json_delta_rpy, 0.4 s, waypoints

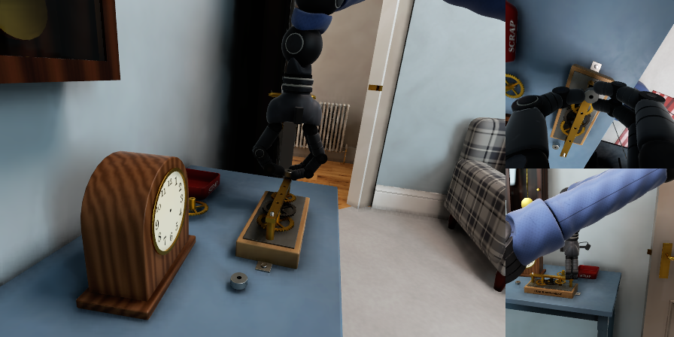R 618 -193 83, 0 0 -100, -88 -47 0, 10, tips 0 -18 158, 15 14 160, -15 15 160. Base. Camera 443 402 299, 38 -87 -32, -91 -42 7

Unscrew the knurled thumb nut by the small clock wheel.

{"arm": {"position": {"x": -2.3, "y": 1.9, "z": 0.6}, "rotation": {"roll": -0.2, "pitch": 0.1, "yaw": 44.9}, "grip": 0.00, "thumb": {"thumb_x": 0.0, "thumb_y": 5.3, "thumb_z": -2.6}, "index": {"index_x": 0.0, "index_y": -3.9, "index_z": -1.8}, "middle": {"middle_x": 0.0, "middle_y": -4.7, "middle_z": -2.4}}, "base": {"forward": 0.0, "left": 0.1, "turn_left": 0.0}}
